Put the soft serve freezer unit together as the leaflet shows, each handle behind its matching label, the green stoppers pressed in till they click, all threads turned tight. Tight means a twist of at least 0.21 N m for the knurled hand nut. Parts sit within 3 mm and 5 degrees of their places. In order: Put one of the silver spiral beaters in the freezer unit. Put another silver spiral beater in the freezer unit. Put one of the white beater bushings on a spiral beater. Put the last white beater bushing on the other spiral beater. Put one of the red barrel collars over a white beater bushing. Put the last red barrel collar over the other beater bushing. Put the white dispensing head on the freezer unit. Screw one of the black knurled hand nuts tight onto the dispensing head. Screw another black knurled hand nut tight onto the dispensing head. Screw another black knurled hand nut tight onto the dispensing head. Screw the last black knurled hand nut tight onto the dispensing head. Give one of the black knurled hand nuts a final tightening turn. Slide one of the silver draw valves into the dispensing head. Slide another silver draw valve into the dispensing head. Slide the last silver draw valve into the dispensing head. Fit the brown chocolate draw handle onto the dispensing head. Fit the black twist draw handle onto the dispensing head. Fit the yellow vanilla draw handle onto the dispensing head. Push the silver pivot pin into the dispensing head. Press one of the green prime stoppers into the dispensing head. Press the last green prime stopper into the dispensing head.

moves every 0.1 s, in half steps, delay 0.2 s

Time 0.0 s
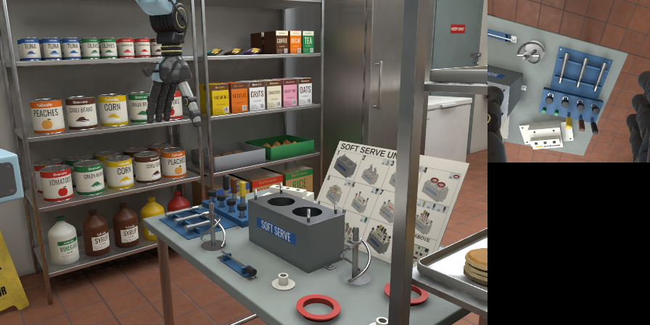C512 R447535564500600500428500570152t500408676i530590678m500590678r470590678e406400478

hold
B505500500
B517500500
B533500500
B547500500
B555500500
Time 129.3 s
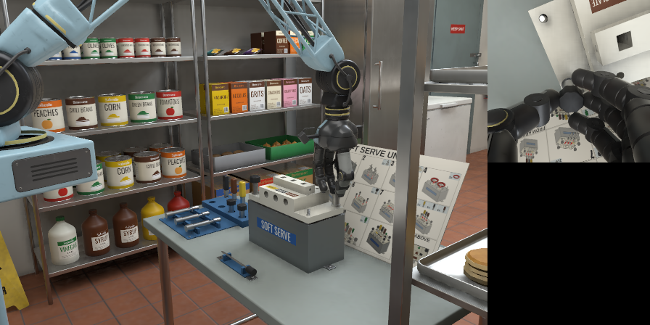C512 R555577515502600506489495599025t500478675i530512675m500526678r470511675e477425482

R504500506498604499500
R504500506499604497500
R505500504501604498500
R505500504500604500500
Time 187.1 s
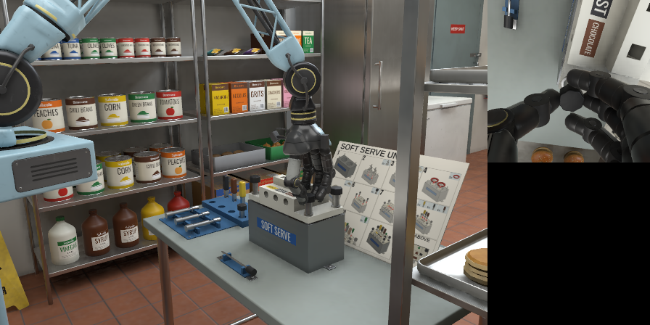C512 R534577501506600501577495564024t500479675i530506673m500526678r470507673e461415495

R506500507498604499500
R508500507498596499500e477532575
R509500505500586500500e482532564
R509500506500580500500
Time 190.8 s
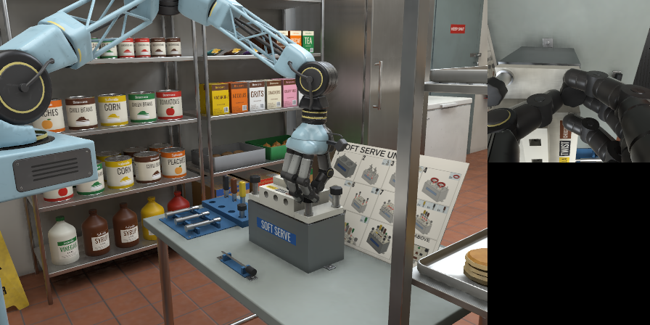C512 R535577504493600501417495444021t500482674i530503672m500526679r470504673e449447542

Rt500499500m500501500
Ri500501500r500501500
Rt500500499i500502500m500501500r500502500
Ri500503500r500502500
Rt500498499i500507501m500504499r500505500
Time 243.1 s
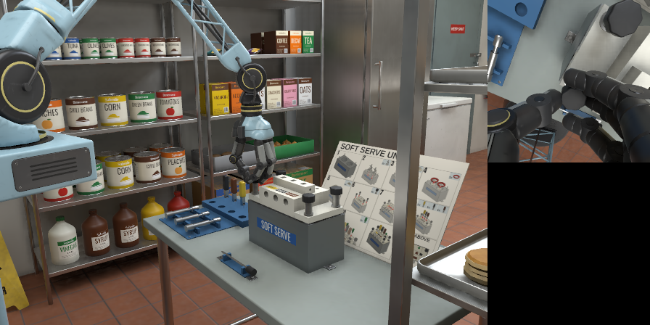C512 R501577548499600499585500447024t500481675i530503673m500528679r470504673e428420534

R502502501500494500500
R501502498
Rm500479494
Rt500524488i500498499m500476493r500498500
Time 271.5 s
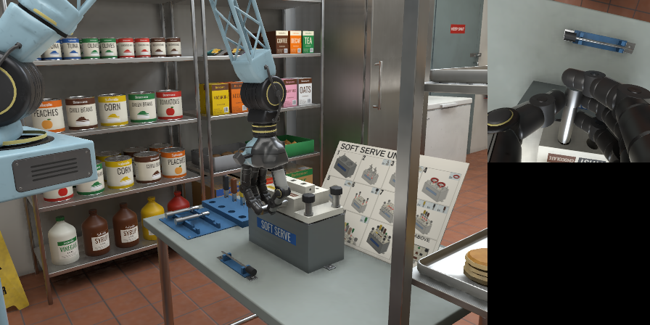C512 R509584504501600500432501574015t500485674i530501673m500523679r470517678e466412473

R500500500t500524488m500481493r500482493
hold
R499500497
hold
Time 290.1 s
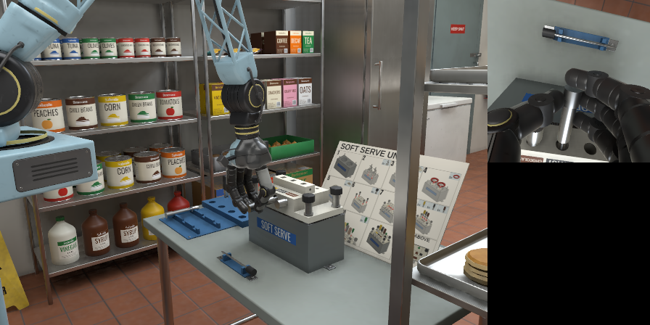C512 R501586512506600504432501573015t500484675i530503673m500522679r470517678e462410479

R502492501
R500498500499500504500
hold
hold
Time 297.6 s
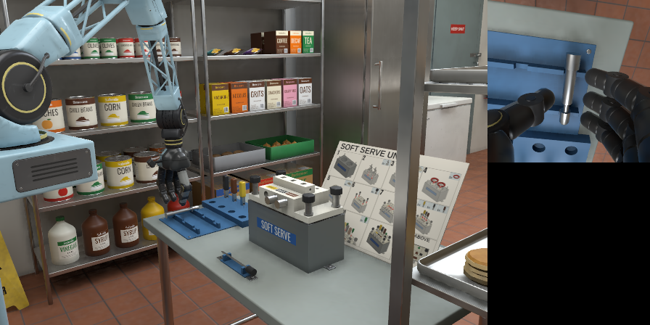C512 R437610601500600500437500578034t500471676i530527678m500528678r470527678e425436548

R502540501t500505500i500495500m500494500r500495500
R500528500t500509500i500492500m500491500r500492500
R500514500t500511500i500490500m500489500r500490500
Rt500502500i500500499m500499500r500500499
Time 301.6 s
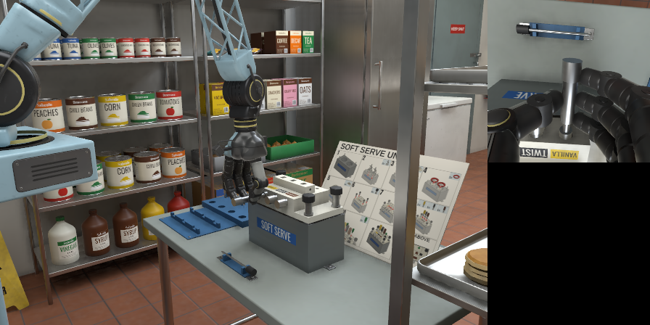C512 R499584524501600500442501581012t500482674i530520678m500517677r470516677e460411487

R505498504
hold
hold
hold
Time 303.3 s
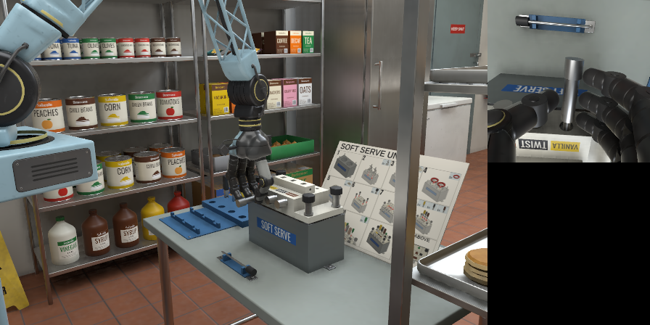C512 R501584526502600501441500581023t500476674i530525678m500523678r470522677e461412487

R469506469505484493500t500498501
R473506475505486493500
R484504485501492496500r500501500
hold
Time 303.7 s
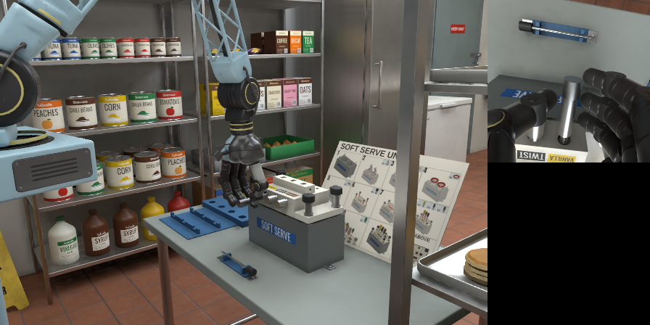C512 R496585521505600504434500575027t500474676i530525678m500524678r470524678e460411485

hold
Rt500502500i500498500m500499500r500499500
Rt500505500i500495500m500496500r500495500
Rt500509500i500492500m500492500r500492500
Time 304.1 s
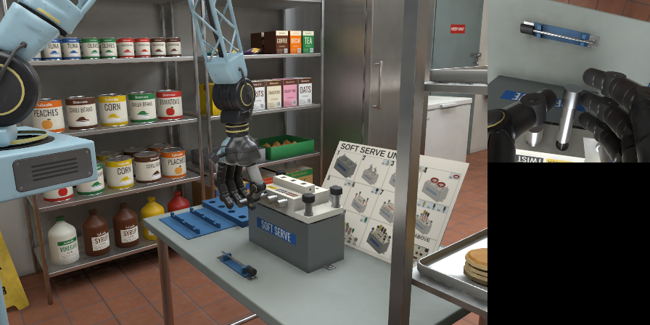C512 R495586520506600504433501574028t500474676i530525678m500524678r470525678e459410485

Rt500505500m500490500r500490500
Rt500505500i500495500m500502500r500496500
Rt500500499i500495500r500496500
Rt500511495i500496498m500493497r500496498
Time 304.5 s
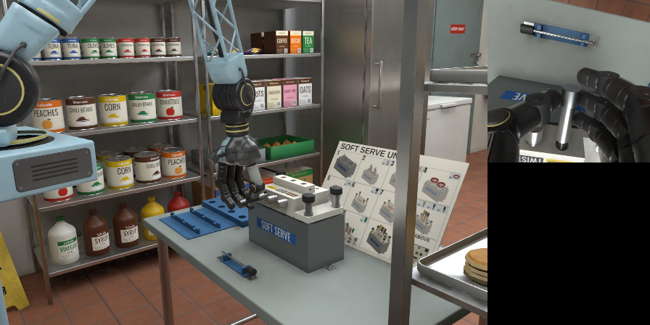C512 R495585520506600504433501574019t500479676i530517678m500520679r470517678e459410485

Rt500521491i500491496m500484496r500490496
Rt500529486i500488494m500481494r500485494
R502494501495500507500t500526487r500485494
R502486501490500513500t500524488i500494498m500478492r500483493e512504485
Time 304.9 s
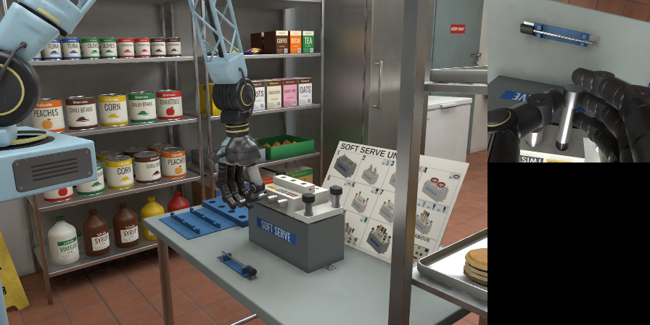C512 R495586520506600504432501574016t500483675i530510675m500522679r470517678e459410485

R504488500t500522489i500498500m500476491r500482492e509504488
R502494501498500506500t500521490e504502495
Rr500481492e501502498
hold
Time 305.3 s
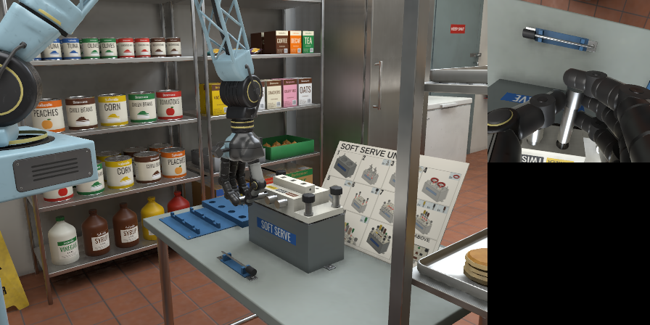C512 R495584520500600500432500573015t500485674i530502673m500524679r470518678e461410483

hold
R502498501
R506498502500502500500
R509498505
R510498506
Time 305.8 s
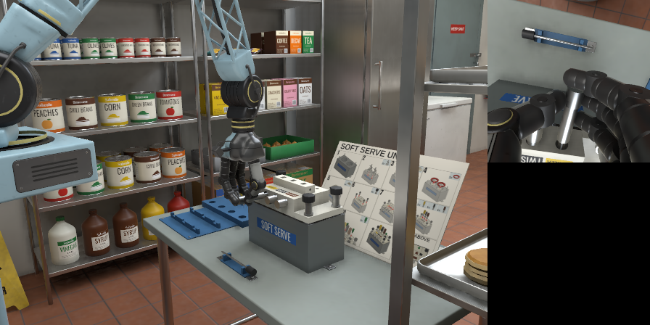C512 R495584520499600500432499573015t500485674i530502673m500524679r470518678e461411483

R510500506
R509500505
R509498505
R510498508t500520491m500475490
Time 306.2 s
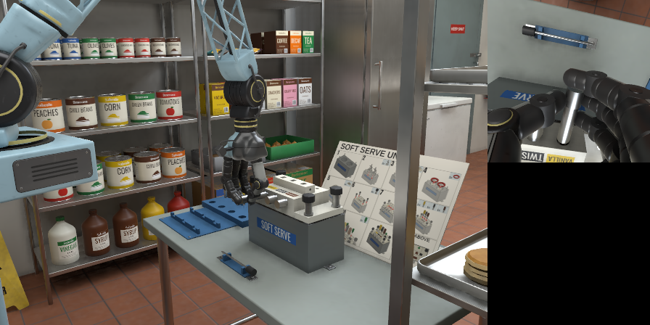C512 R497584522499600500432499573015t500485674i530502673m500524679r470518678e462411483

R512498507
R512498507
R510498506
R509498505
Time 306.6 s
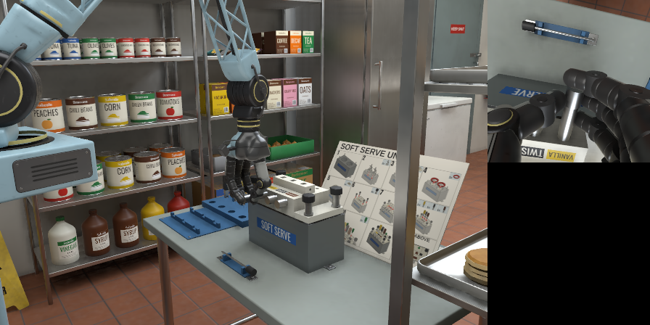C512 R499584523498600500432499574015t500485674i530502673m500524679r470517678e462412484

R510498506
R510498506
R509498505
hold
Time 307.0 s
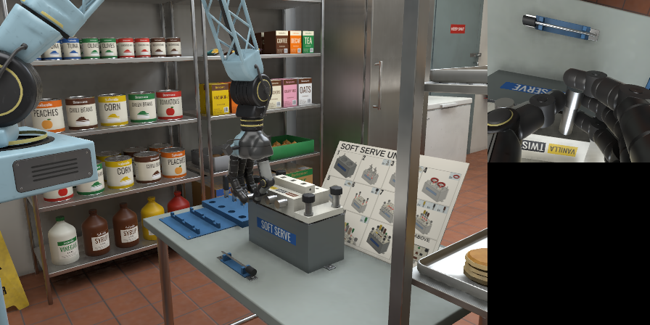C512 R501584524499600500432499573015t500485674i530502673m500524679r470517678e463413484

hold
hold
R500500500t500510496m500487496r500490496
R502500501t500500499m500499500r500499500
Rt500499500i500501500m500501500r500501500
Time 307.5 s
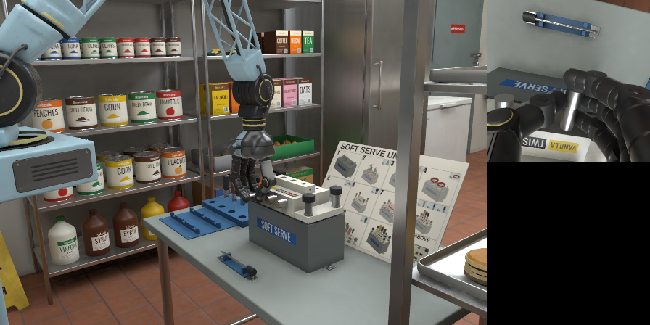C512 R502584525499600500432499574015t500485674i530502673m500524679r470517678e464413484

hold
Rt500500499i500502500m500501499r500501499
R496498499t500499499i500502500
R481498488t500495500i500506501m500504500r500505500
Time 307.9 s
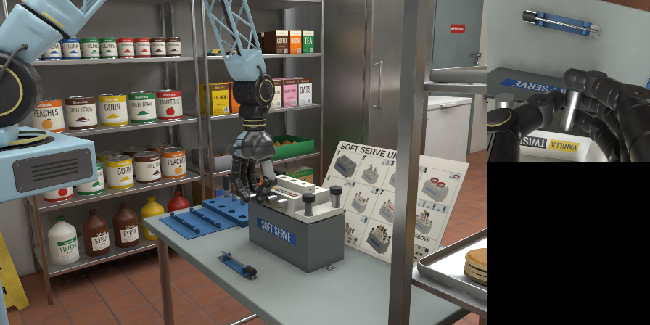C512 R502584525499600500432499574020t500483674i530503673m500526680r470520679e464414484

R463500475501500498500t500489501i500517503m500506499r500508500
R447500460t500490502i500518504m500504499r500506500
R442500451499500497500i500515503m500500499
R470500450i500509503m500498500
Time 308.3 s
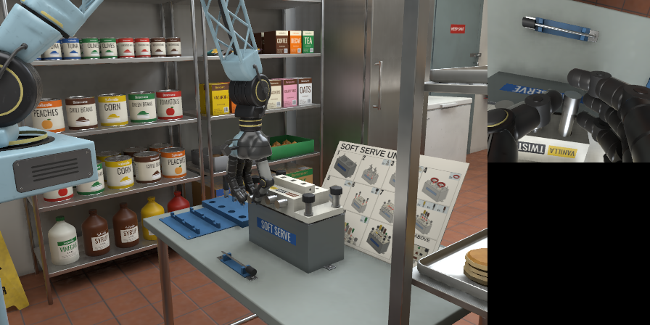C512 R499584523499600500433499574027t500479674i530510674m500529679r470524678e462412484

R507500455m500497500
R533500481m500497500
R536500506i500501500
R532500523500500500500
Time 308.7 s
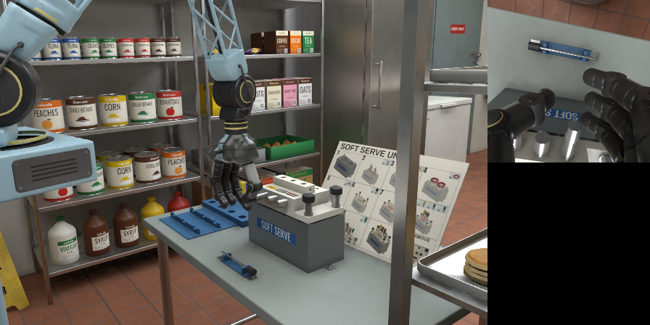C512 R493584513501600500433501574033t500472676i530525678m500529678r470527678e459408481

R528500522
R526500515
R519500512
hold
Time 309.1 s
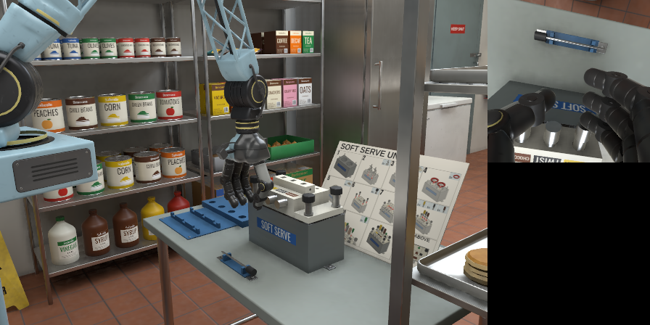C512 R499584516500600500433500574032t500472676i530526678m500527678r470527678e462411480

hold
hold
Rt500499500i500501500
Rt500490504i500514503m500509503r500513503
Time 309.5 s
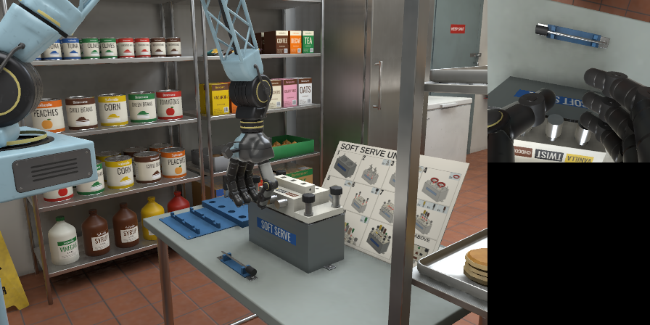C512 R502584517500600500432500574031t500472676i530526678m500527678r470527678e463412481

Rt500469507i500540506m500529506r500545504
Rt500449504i500571495m500548503r500578491
Rt500447497i500573483m500548497r500580477
Rm500536494
Rt500480494i500523486
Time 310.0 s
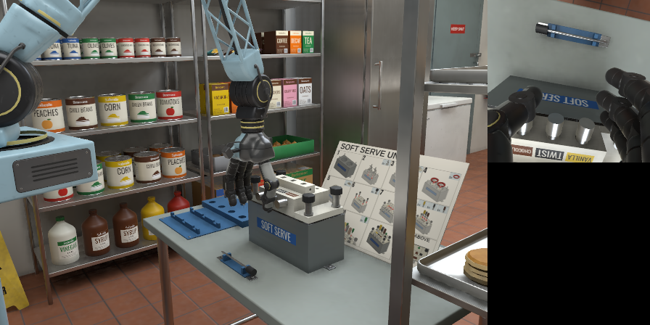C512 R502584517500600500433500574085t500446683i530566684m500554684r470570683e463412481

Rt500489496i500511492r500509492
Rt500494498i500510492
R500496500t500499499i500509492m500499500
R499476502500508500500t500505500m500495500
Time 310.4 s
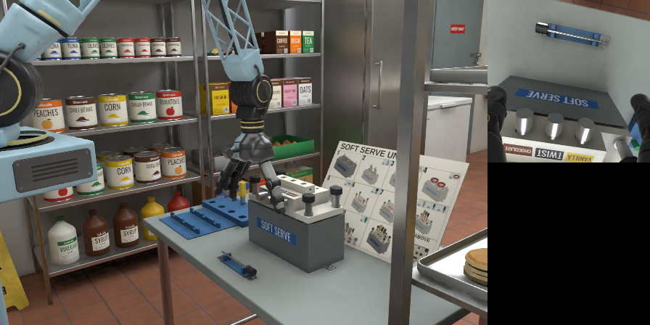C512 R502584517500600500433500574152t500410677i530616664m500589679r470622660e463412481

R500448504500516500500t500509500m500492500
R497416514502530501500t500510499m500491499
R495398528502544501500t500510499i500504496m500490499
R490408558502556501500t500509499m500490499
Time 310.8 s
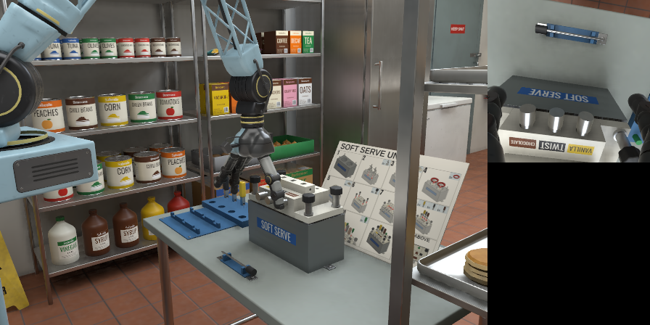C512 R502579518500600500437500577148t500413677i530620661m500584679r470625657e460409479

R485436589501564503500t500507500m500490500
R483478609501560503500t500506500m500490500
R483512616502552501500t500507500m500489500
R480532617502546501500t500507500m500489500
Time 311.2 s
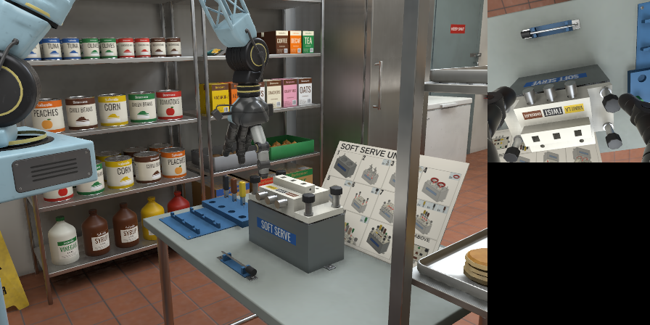C512 R500561528500600501470499595124t500424676i530620662m500571678r470625657e447400481

R479538619502542501500t500508500m500489500
R480540617503540499500t500508500m500489500
R480540617503540499500t500509500m500489500
R480540617504540500500t500509500m500488500
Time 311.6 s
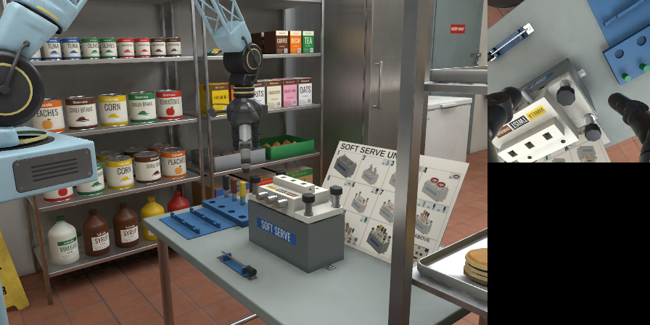C512 R497566552500600502505498600103t500431676i530619662m500558678r470625657e446406498

R480540617504540500500t500509500m500488500
R481540615503540497500t500509500m500488500
R480540617503540497500t500509500m500489500
R480540617503540497500t500509500m500489500
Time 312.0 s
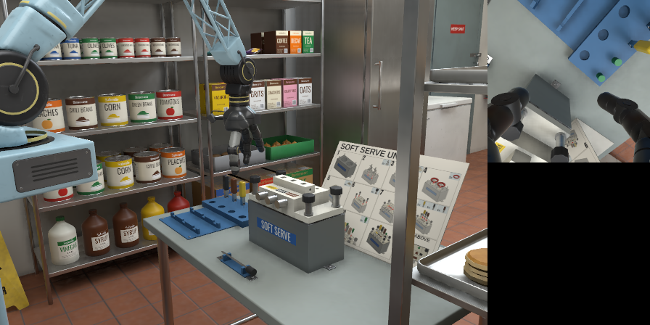C512 R493574576500600503533497594080t500441676i530619662m500544678r470625657e444416517

R481540615503540499500t500510500m500488500
R481538615503540497500t500511500m500495500
R481538615503538497500t500512500m500495500
R483536605503534497500t500512500
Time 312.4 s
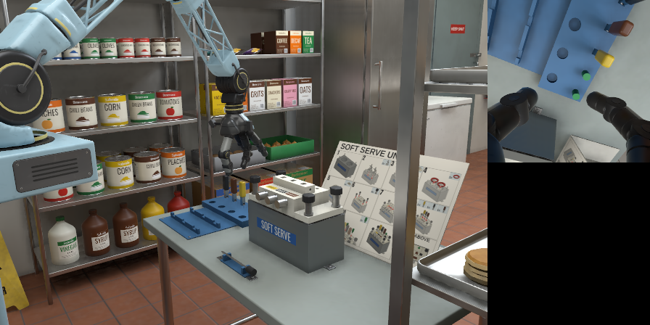C512 R489582600502600503559496580056t500451676i530619662m500531678r470625657e439428535

R484532590501530498500t500512499
R490522565501524498500t500504500
R492514542503516497500t500507498i500504497m500488497r500497503
R497506518t500502500i500505495m500499500r500500501
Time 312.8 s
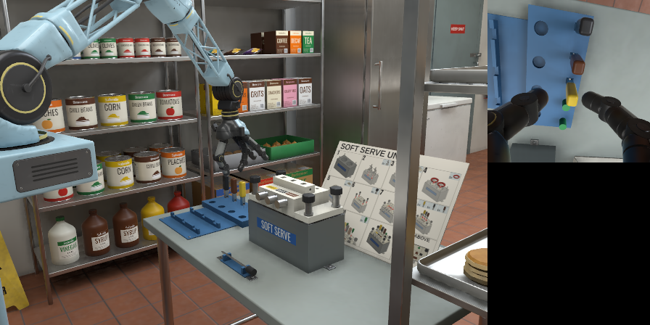C512 R486590622504600503578495563038t500464676i530619662m500526678r470625657e432443550

R500500506t500505500m500502501
Rt500504499i500502498m500499499
Rt500511497i500495504m500484494r500496503
R501502498t500502500i500501499m500503500r500501499
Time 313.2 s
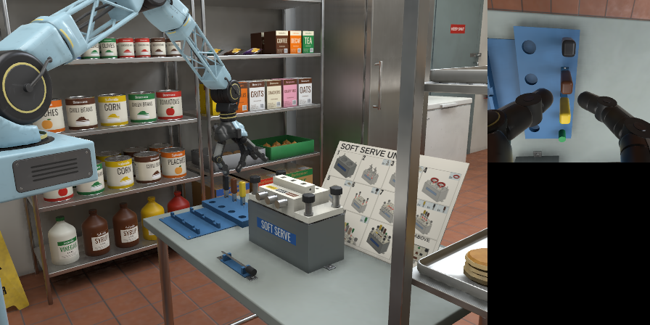C512 R484591628505600504582494557030t500469676i530623658m500523678r470625657e430447553

R500514500r500504496
R500528500r500505496
R500540500499500502500t500498501r500505496
R501544498t500500501m500500501r500503497
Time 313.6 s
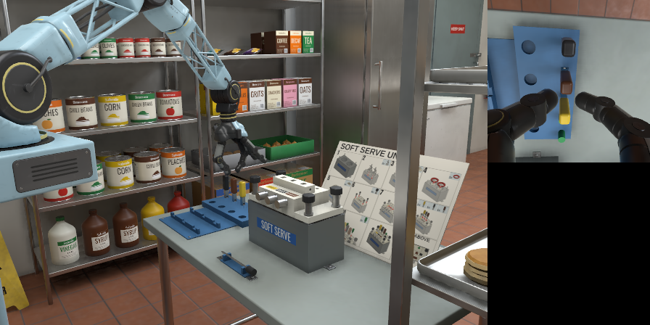C512 R485592628506600504582493557024t500474675i530623658m500521677r470621660e430447553

R501536498t500504501m500495501r500501499
R500524500t500508500m500491500
R500510500t500505500m500495500
R500504500t500506500m500494500
